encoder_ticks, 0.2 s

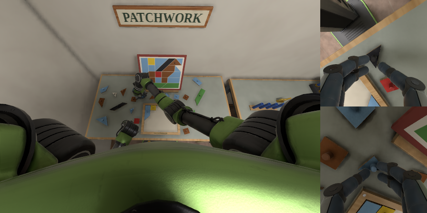R joints -35 31 54 33 -86 88, 513 139 833, 6 -11 -99, 57 -82 12, 12, tips 0 -15 145, 12 14 147, -12 14 147. L joints -29 -41 130 -32 -83 -99, 218 194 854, -8 -9 -99, 64 76 -13, 16, tips 0 17 145, 12 -16 146, -12 -16 147. Torso joints 695. Base. Head -2 69. Camera 88 0 1674, 36 -1 -93, -4 -100 0
1646,2396,2665,2424,1075,3048,12,0,-15,145,12,14,147,-12,14,147,1718,1584,3526,1679,1101,920,16,0,17,145,12,-16,146,-12,-16,147,695,0,0,2048,2024,2830

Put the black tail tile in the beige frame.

1646,2398,2646,2425,1089,3038,3,0,-10,145,12,8,147,-12,8,147,1718,1584,3526,1679,1101,920,16,0,18,145,12,-16,146,-12,-16,146,695,0,0,2048,2024,2830
